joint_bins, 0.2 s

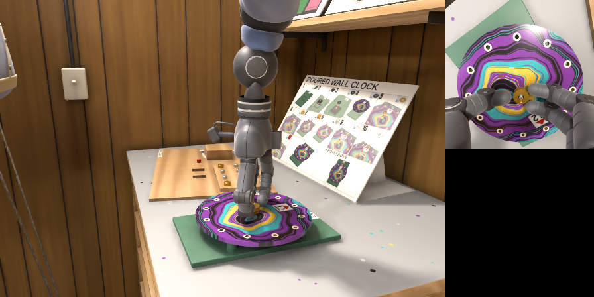R joints 90 46 -112 118 -70 -11 105, 619 -241 51, 0 0 -100, 57 82 1, 24, tips 0 -25 158, 15 22 160, -15 22 160. Torso joints 768. Camera 385 -804 337, 29 92 -27, 95 -30 0

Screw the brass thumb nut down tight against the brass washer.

131 127 123 128 131 128 56 41 128 128 128 128 128 128 128 128 128 129
